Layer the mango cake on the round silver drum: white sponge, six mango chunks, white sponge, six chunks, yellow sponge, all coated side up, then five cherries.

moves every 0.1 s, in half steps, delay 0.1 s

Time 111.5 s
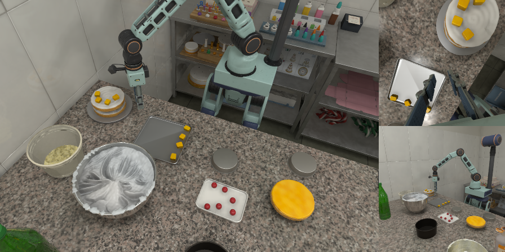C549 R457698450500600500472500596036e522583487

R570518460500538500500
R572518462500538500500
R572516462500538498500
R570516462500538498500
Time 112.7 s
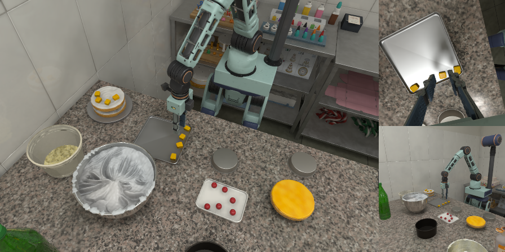C549 R500710427500600501548499588036e542578473

R504508498
hold
hold
hold
R500502500500506500500
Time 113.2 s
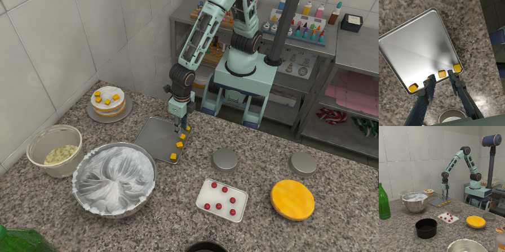C549 R501711427500600501550499587036e542579472

R500506500500510500500
R500514500498516500500
R500522500498518500500
R500530500500514500500
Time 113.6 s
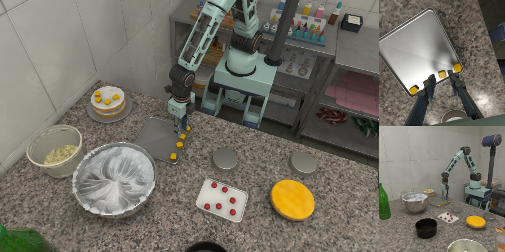C549 R501713427500600500556500583036e542579471

R500534500500508500500
R500526500
R500516502
R500508500500500500500
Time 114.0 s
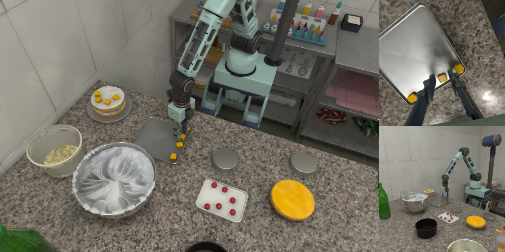C549 R501719427500600500562500579036e539582468

hold
hold
R500500500500500500485
Re494500504
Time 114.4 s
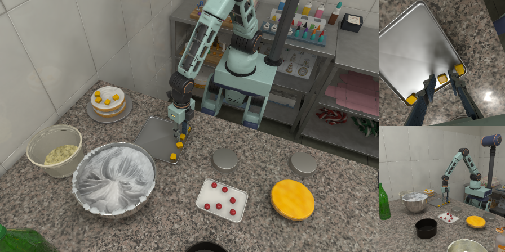C549 R501720427500600500562500579036e539583467

hold
hold
R500498500
R500488500
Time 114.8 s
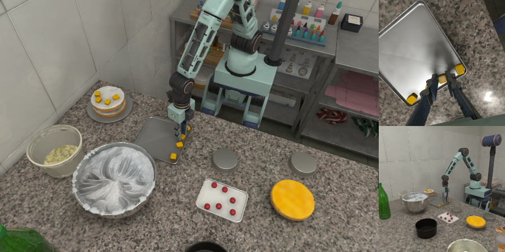C549 R500720427500600500562500579022e538583468

R498476502
R494462504
R488452505
R484460507
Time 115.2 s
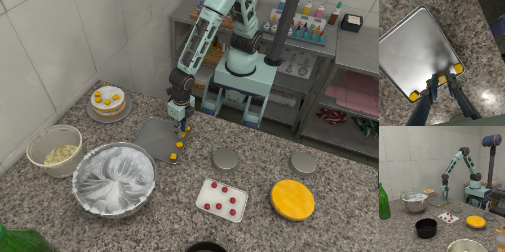C549 R500715427500600500562500579022e540580470

R486474507
R492488504
hold
hold
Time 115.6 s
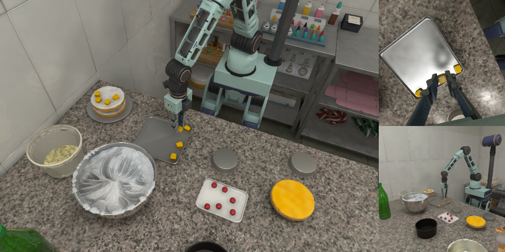C549 R497709428500600500562500579022e542578474

hold
hold
R490498507
R475496516
R454490531500498500500
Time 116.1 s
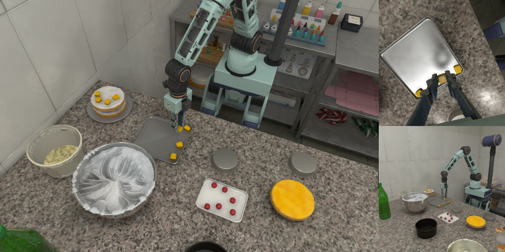C549 R497709429500600500562500579022e541578474

R437486544
R421484555500498500500
R412484561500496500500
R408482562
